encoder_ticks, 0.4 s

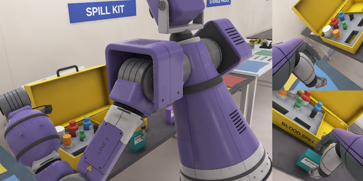R joints 66 40 -93 137 9 -98 96, 324 -71 77, -1 0 -100, 100 -5 -1, 50, tips 15 15 124, 24 79 125, 6 79 125, -10 40 66. L joints 18 40 29 122 63 -96 -17, 385 360 203, 0 0 -100, -91 42 0, 50, tips 15 -14 124, 24 -79 125, 6 -80 125, -10 -40 66. Torso joints 483. Base. Camera -368 647 649, 65 -68 -35, -73 -68 -4
2804,2501,988,3606,2148,931,3137,50,15,15,124,24,79,125,6,79,125,-10,40,66,2257,2498,2380,3439,2759,951,1851,50,15,-14,124,24,-79,125,6,-80,125,-10,-40,66,483,0,0,2048

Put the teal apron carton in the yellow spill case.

2800,2507,986,3602,2142,942,3136,45,15,19,124,24,76,125,6,76,125,-10,40,65,2257,2498,2380,3439,2759,951,1851,50,15,-14,124,24,-79,125,6,-80,125,-10,-41,65,483,0,0,2048
